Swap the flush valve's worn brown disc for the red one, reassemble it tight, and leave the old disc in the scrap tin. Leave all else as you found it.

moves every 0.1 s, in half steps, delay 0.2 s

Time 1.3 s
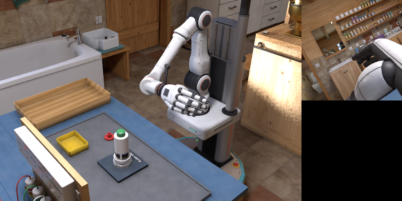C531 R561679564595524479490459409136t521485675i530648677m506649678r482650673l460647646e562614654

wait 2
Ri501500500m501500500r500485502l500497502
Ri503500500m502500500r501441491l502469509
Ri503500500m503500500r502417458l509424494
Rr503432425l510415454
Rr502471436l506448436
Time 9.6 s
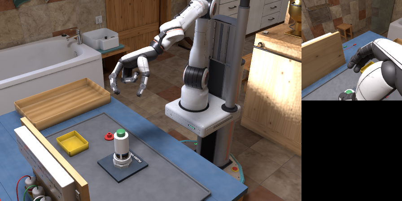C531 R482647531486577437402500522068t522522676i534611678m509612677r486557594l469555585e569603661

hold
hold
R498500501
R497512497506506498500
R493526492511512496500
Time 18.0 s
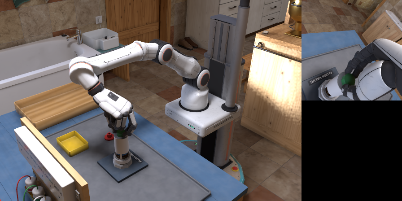C531 R473689523500600499596499473026t523543676i534590678m509591677r486560580l469559573e512636599

R501496502500502500500t500510498i499495499m500496499
R501498502500506500500t500499500i500501500m500501500r500499500
R501498502500512500500t500499500i500501500r500499500
R501498502500518500500t500499500i500502500m500502500
R501498504500536500500t500499500i500502500m500502500
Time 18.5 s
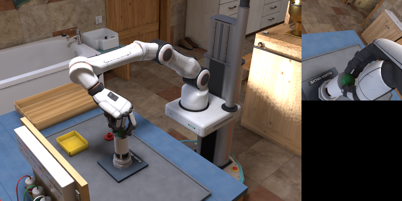C531 R473689522501600499595499469030t522541676i534592678m509593677r486560580l469559573e513635600

R501498504498556501500t500496500i500505500m500504500r500500501l500500501
R501494504498568501500t500493500i499507500m500505500r500499502l500499502
R501494504499578503500i499505500r500498509l501497508
R501496504497584503500t499497500m500502501r500498507l501498505
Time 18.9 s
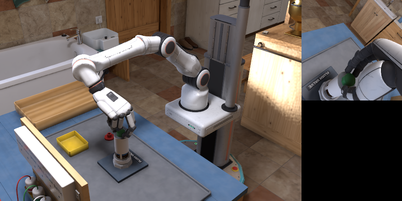C531 R473689523501600501577500437039t522537676i534597678m509597677r486559581l468559574e519624609

R501496504495584504500l502497505
R501496504497582503500r500500503l501498504
R501496504497578503500
R503496503497570503500r499500503
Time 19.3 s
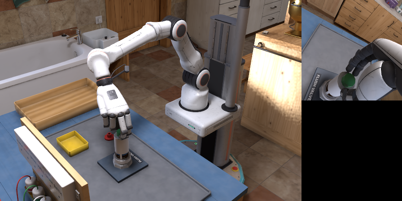C531 R473689523501600501526501403044t521533676i534599678m509599678r486557589l470555581e534611622

R503496503497562503500r499500503l500501502
R503498503499558503500r500500503
R503496503499554503500
R501496502499550504500
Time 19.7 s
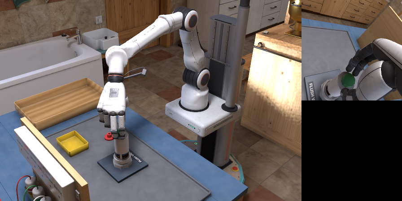C531 R473689523502600500477500403044t521533676i534599678m509599678r486557593l469555584e545606629

R501496502499550504500
R503498501499548503500
R503498501501546502500
R503498501501548502500
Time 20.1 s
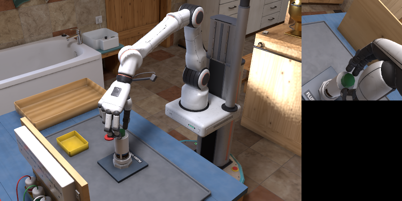C531 R473689523501600499447500415044t521533676i534599678m509599678r486557593l469555584e550604632

R503498501501550502500
R503498501503550501500
R500498500503552501500
R500498500503556501500
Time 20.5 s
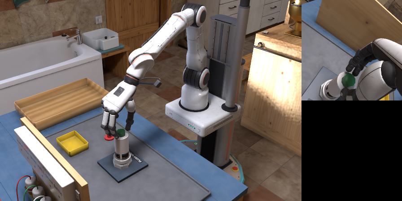C531 R474689523501600499420500440044t521533676i534599678m509599678r486557593l469555584e552604631

R498498501503570501500
R498498501503584501500
R500500500503590501500
R500500500503590501500
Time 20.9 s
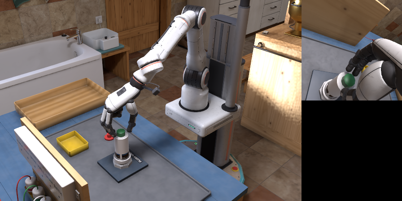C531 R474689523501600498400501492044t521533676i534599678m509599678r486557593l469555584e550606623

R500500500503588501500
R500500500504584499500
R499500503504580499500
R499502503504572499500
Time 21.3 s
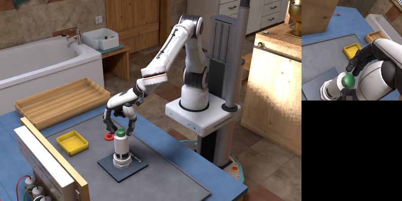C531 R474689522500600498416501555044t521533676i534599678m509599678r486557593l469555584e544615605

R499500504501564497500
R499500504501558497500
R499500504501554497500
R501504502501544497500
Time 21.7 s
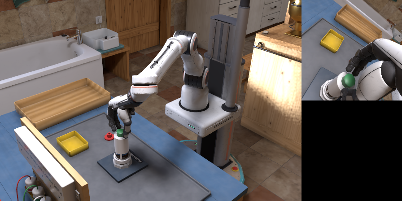C531 R473689522500600498447501585044t521533676i534599678m509599678r486557593l469555584e537628591

R501504504502532499500
R501502504500518500500
hold
hold
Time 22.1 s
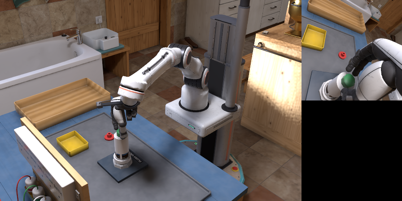C531 R473689522499600499474501597044t521533676i534599678m509599678r486557593l469555584e532637584

R499498503499498498500t500503500i500496500m500496500
R499498503499494498500t500509500i500490500m500491500
R501498502500492500500t500511500i500487500m500488500
R501498504500490500500t500510500i500494500m500494500
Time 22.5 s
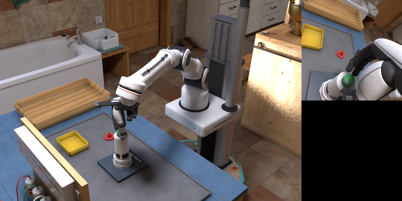C531 R473689522500600499474501596036t521537676i534595678m509595678r486557593l469555584e532637585

R501498504500482500500t500501499i500498499m500497498
R501498502500470500500t500508497i499496498m500495497r500500498l501501498
R501498502500456500500t500514495i499492497m499493496r500500496l501501496
R503496501498444501500t500516496i499491498m499492497r500500496
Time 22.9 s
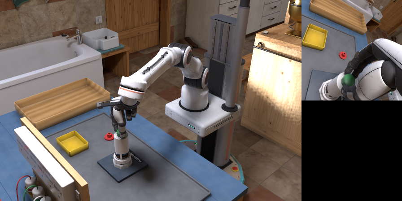C531 R473689522501600499464501593029t522540677i534590678m509591678r486557593l470555584e534632588

R503496503499436503500t500516496m500491497r500500496l501501496
R503494503499426503500r500500496l501501497
R501494504498420501500m500492497r500500496l501501497
R501496504498416501500i498492497r499501496l500501497
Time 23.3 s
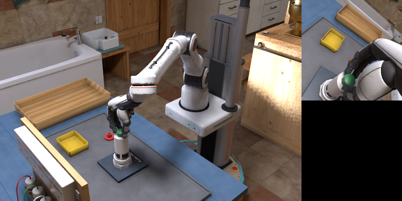C531 R473690522501600500428500569027t522542676i534589678m509590678r486558588l470557579e542618600

R501496504499416503500
R502494506496410501500r500501496l500501497
R502494506496406501500
R502494506496408501500r500501497l500501497
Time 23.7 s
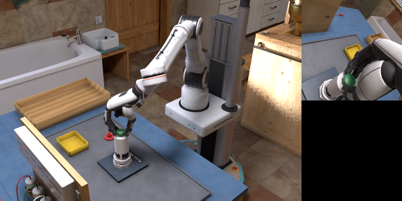C531 R473690522501600501401501514027t522542676i534589678m509591678r486558584l470558576e549608618

R502496506496424501500
R500496506496440501500r499502498
R499494504498446501500
R499494504498448501500
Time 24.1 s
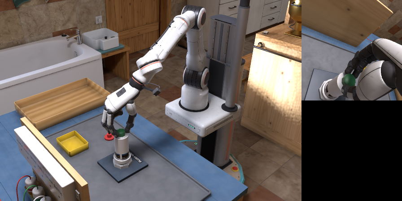C531 R474690523501600500411501454027t522542676i534590678m509591678r486559580l469559573e552604630

R499496504498450501500
R499496504498452501500
R497496505497452499500
R497496505497452499500
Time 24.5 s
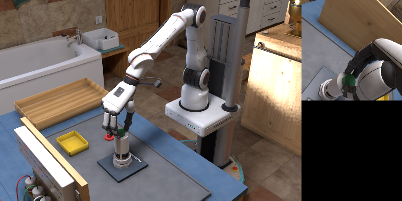C531 R474689523500600501436501423027t522542676i534590678m509591678r486560580l469559572e551604632

R497496505497452499500
R497496505497450499500
R497496505497446499500
R497494505500444500500
